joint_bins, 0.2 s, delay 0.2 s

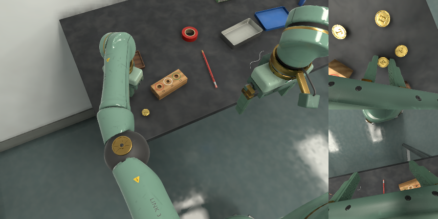R joints 135 26 -91 109 -96 114 -134, 406 -72 234, 0 0 -100, 0 100 0, 110. L joints 99 9 -84 31 119 -108 7, 691 177 20, 0 -1 -100, 77 64 -1, 24. Torso joints 227. Camera 237 273 737, 42 -22 -88, -42 -91 3

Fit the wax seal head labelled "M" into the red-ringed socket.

128 128 128 128 128 128 128 255 132 129 130 131 132 121 134 36 128
